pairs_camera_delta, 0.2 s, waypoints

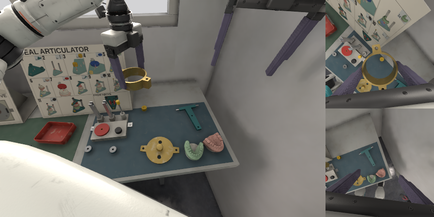R 210 -117 323, 0 66 75, 93 27 -24, 128. L -116 -123 473, 0 66 75, 47 -66 59, 108. Base. Camera 467, 0 -66 -75

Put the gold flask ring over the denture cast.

R: position x=+0 y=+0 z=-1 | L: position x=+0 y=-1 z=-2 rotation rx=+0.1 ry=+0.1 rz=+0.0 grip=-10 | base forward=+0 left=+0 turn_left=+1.4
